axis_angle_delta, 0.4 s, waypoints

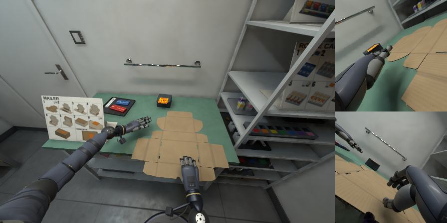R 388 -48 847, 75 12 -65, 64 10 76, 32, tips 15 22 124, 21 68 125, 4 71 125, -12 71 122, -28 73 109. L 597 222 821, 26 -38 -89, -73 53 -43, 29, tips 58 -103 74, 27 -141 100, 4 -153 102, -18 -145 98, -39 -121 88. Base. Head 5 42. Camera 132 9 1441, 74 6 -67, 9 -100 0

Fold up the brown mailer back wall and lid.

right position: 0.1 -0.2 -3.7; rotation: 0.48 -0.78 0.41 0.5; gripper: 1.5; thumb: 0.0 1.0 0.0; index: 0.0 -0.7 0.0; middle: 0.0 -1.1 0.0; ring: 0.0 -1.1 0.0; little: 0.0 -1.0 0.0
left position: 1.6 -0.1 -3.8; rotation: -0.39 -0.55 -0.74 4.6; gripper: 2.9; thumb: -0.2 -0.1 0.0; index: 0.0 -0.2 -0.3; middle: 0.0 0.0 0.0; ring: 0.0 0.0 0.0; little: 0.0 -0.2 -0.3
base: 0.0 0.0 0.0
